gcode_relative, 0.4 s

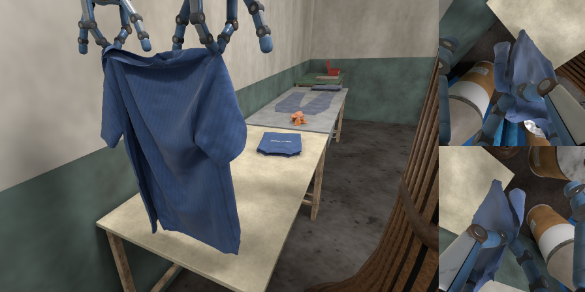R 451 312 1483, 1 10 -100, 20 97 10, 0, tips 0 -10 175, 116 0 177, 0 6 171, -116 0 177. L 765 296 1496, 1 9 -100, 0 -100 -9, 0, tips 0 11 174, 116 0 177, 0 -9 173, -116 0 177. Base. Camera 205 798 1492, 42 -82 -39, -90 -44 -6

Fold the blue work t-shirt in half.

T1 G91 G1 X-0.1 Y-5.4 Z1.1 A0.2 B0.0 C0.0 S0.0
T2 G91 G1 X0.0 Y-5.4 Z1.1 A0.2 B0.0 C0.0 S0.0
M100 (base) 0.5 4.1 0.0
